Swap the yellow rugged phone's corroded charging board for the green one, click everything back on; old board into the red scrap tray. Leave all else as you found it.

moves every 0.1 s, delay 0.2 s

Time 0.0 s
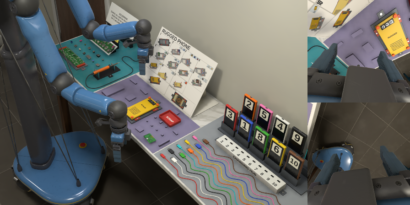C540 R465836566500600500484500401094e402784616 L488819694500600500484500401094e420785729

hold
B501498505
B503493518
R500500500 L500500500 B507487535
B510482550
B513479559
B514477564
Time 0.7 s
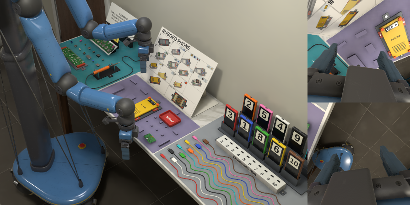C540 R475835571501600500491500400094e408784615 L488819700500600500491500400094e419785730

B514478563
B512480557
B509484546
B505489532
B502496515
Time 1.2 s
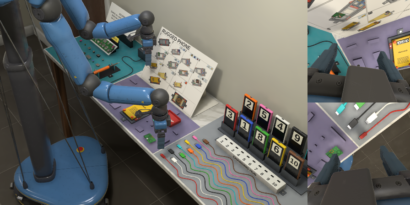C540 R508836587500600500514500401094e431784615 L491820716500600500515500401094e416785729

hold
hold
hold
hold
hold
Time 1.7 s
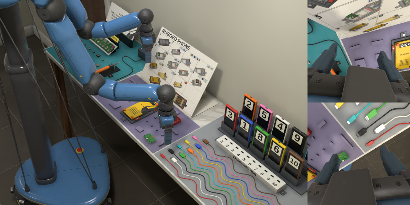C540 R512836592500600500519500402094e437784617 L490819719500600500519500402094e415785729

R493501509500498500460 L494500508500497498500
R485501520500496500460 L486500519501494496500
R477501531500494500460 L478500529501491493500
R472502538500492500460 L473500536501489491500
R470503541500492500460 L471500538501488491500
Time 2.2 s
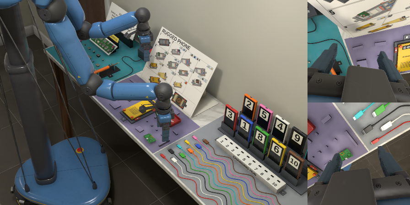C540 R508836597500600500523500403077e433786619 L486820724504600501525500403094e410787731

R470503540500492500467 L472500538501488491500
R471504539500492500500 L473501537501488492500
R472504539501492500500 L472501537501487492500
R472504539501492501500 L472500537502487491500
R471503540500491501500 L473500537502488491500
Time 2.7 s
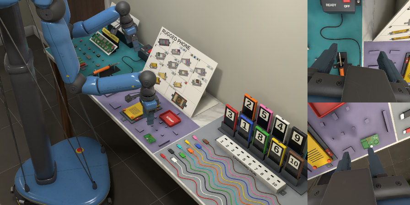C540 R492838620501600499538499407034e415791627 L471820746521598505546494411094e387792735

R471503540500491500500 L477500531501491493500
R471503540501492500500 L483500523501493495500
R472504540501492500500 L492500512
R473504538501492500500 L498500503501499500500
R478503532501493500500
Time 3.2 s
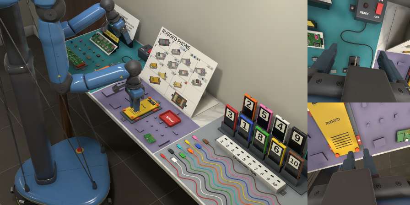C540 R476840643500600499552499415022e399792628 L458820762532594511560488421094e369791730

R483502524500495501500
R491501513
hold
R500500500501500500500
R500500500
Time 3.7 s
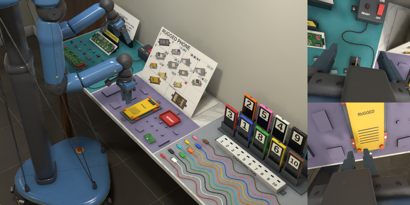C540 R467841656500600499560499420022e394792625 L458820762532594512561489421094e369791729

R499501499
R495504496
R491510493
R493519494
R496527497
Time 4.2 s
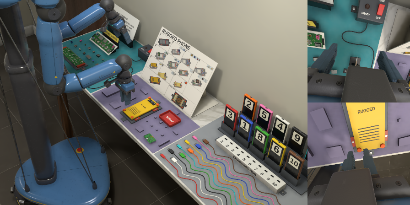C540 R465843654500600500560500420022e392792624 L459820762532594512561489421094e369791729

R499524499
R500516500
R500507500
hold
hold
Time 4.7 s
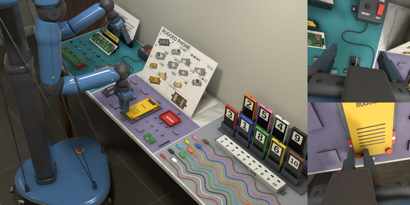C540 R464853653500600500560500420022e390791623 L458820762532594512561489421094e369791729

R500502500500499500477
hold
hold
hold
hold
hold
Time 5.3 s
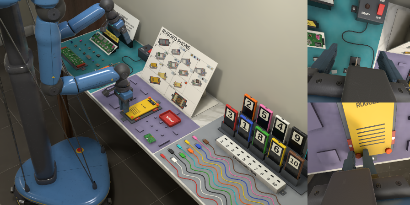C540 R464853653501600500561499420014e389791623 L458820762532594512561489421094e369791729

R500500500
R500497500
R500493500
R500489500
R508487493
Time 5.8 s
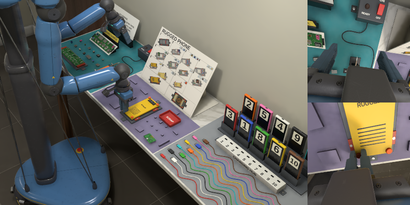C540 R464853653500600500561500421012e389791623 L459820762532594512561489421094e369791729

R521491481
R532495472
R538499467
R540501466
R539502466500500500500
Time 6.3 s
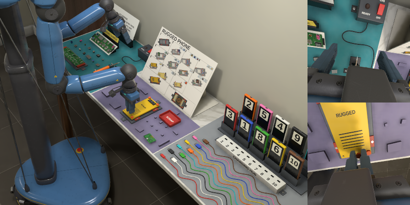C540 R474848644500600500561500420012e394792626 L458820762532594512561489421094e369791729

R532508471
R522519480
R512524489
R504519496
R500511500
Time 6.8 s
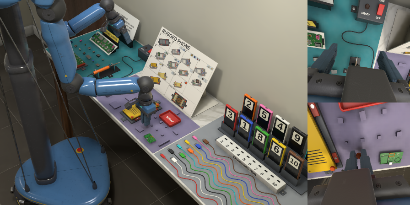C540 R491855629500600501561501420012e410792628 L458820762532594512561489421094e369791729

R500505501
hold
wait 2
R500501500500500500510
hold
hold
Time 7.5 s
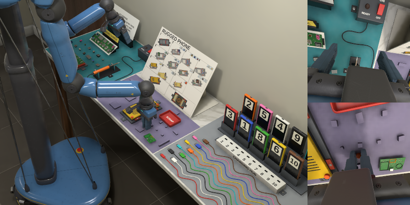C540 R491859628500600500561500420012e412791628 L458820762532594512561489421094e369791729

hold
hold
R499501501
R498495502
R497485502
R489479507
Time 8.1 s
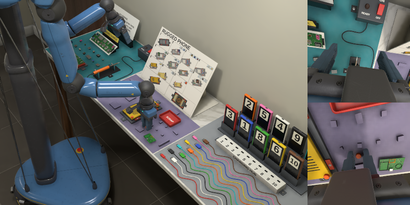C540 R491859628500600500561500420022e412791628 L458820762532594512561489421094e369791729

R473481517
R464488523
R464496523
R472503517
R486509509
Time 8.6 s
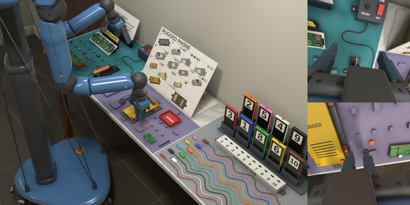C540 R482850635500600500561500420022e401792628 L459820762532594512561489421094e369791730

R495509503
hold
R500501500
hold
hold
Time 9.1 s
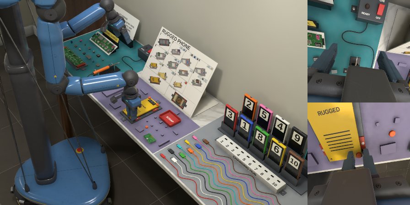C540 R474853640500600500561500420022e394792627 L459820762532594512561489421094e369791730

R500500500500500500478
hold
hold
hold
hold
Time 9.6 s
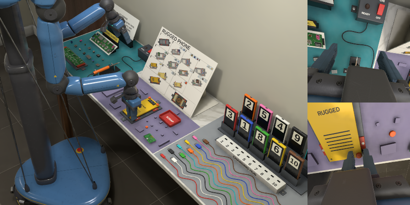C540 R473853640500600500561500420022e395792627 L458820762532594512561489421094e369791729

hold
R500498500
R501495500
R501491500
R500488500
R509491496
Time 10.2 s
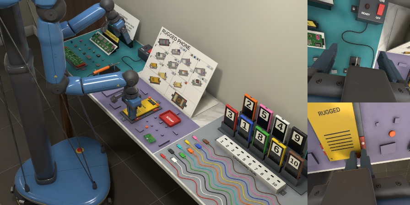C540 R474852640500600500561500420012e395792627 L459820762532594512561489421094e369791730

R526494490
R532505488 L501500500
R525520490
R515525494
R505520498
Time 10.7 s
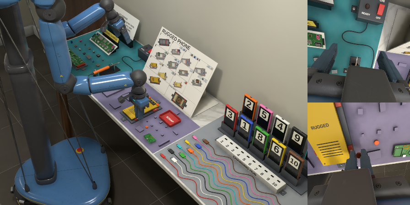C540 R484851636500600500561500420012e403792628 L459820762532594512561489421094e369791730

R500511500
R499504500
R499501500
hold
hold
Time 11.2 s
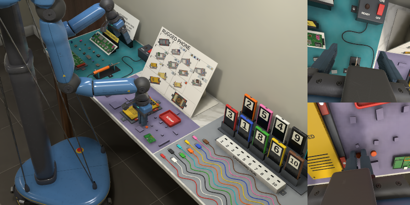C540 R486859635500600500561500420012e407792629 L458820762532594512561489421094e369791730

R500500500500500500510
hold
hold
hold
hold
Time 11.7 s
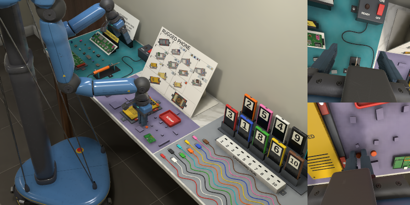C540 R486859635500600500561500420020e407792629 L459820762532594512561489421094e369791730

hold
R500495501
R500484502500498500500
R502479513500494500500
R506482531500489500500
R510488544500487500500
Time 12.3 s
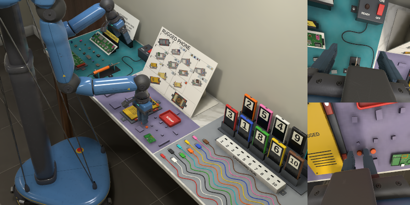C540 R487854636500600500563500422022e407792629 L459820762532594512561489421094e369791730

R511495551500487500500
R511499553500486501500
R511499553501486500500
R510500548501487500500
R508501541500489500500
